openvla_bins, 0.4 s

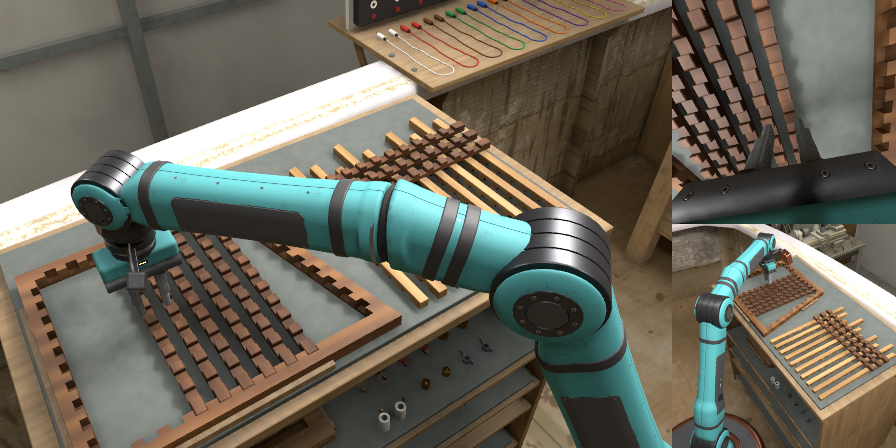R -286 121 946, 2 74 67, -85 37 -38, 28. Camera 788, -2 -74 -67

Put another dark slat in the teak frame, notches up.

184 92 154 129 166 162 66
